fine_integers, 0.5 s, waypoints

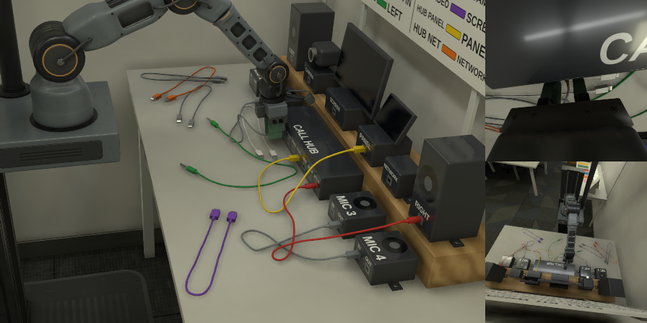R 613 57 34, 9 0 -100, -1 -100 0, 22. Base. Camera 88 -1450 889, 24 82 -51, 97 -26 4
61316,5721,3366,-31384,230,-1363,2180,0,0,0

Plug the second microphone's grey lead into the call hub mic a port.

61055,5636,3264,-31449,209,-36,2180,8,0,-3
